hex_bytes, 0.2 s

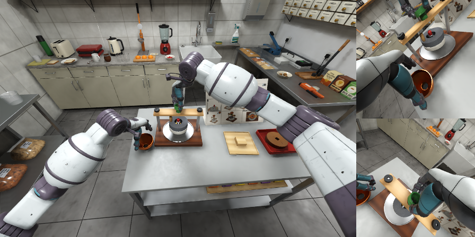R 2 459 584, 0 97 -23, -28 22 93, 39, tips 21 26 153, 34 86 154, 8 85 154. L -193 584 459, 0 100 0, -30 1 -95, 119, tips 22 12 152, 34 -127 155, 9 -128 155. Base. Head 1 44. Camera 689, 0 69 72, 100 0 0

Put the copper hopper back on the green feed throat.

8167C1811655788818CCF800800800800800800800800800800800800800800800003800800800800800800800800800800800800800800
